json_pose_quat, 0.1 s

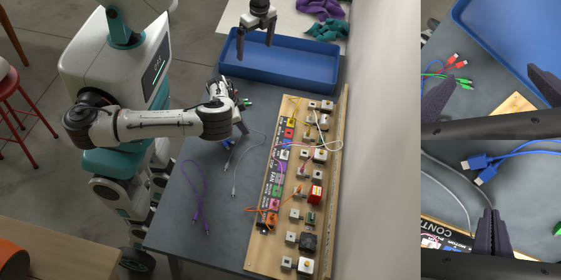R 393 139 38, 37 15 -92, -39 92 0, 2. L 360 420 178, 0 0 -100, 65 76 0, 128. Base. Camera 484 -726 1124, -15 58 -80, 97 26 1
{"right": {"position": [0.393, 0.139, 0.038], "rotation": [0.202, -0.192, 0.959, 0.039], "gripper": 0.002}, "left": {"position": [0.360, 0.420, 0.178], "rotation": [0.000, 0.344, 0.939, 0.003], "gripper": 0.128}, "base": [0.000, 0.000, 0.000]}

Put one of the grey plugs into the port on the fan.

{"right": {"position": [0.395, 0.146, 0.030], "rotation": [0.211, -0.181, 0.960, 0.040], "gripper": 0.000}, "left": {"position": [0.360, 0.419, 0.177], "rotation": [0.000, 0.343, 0.939, 0.002]}}
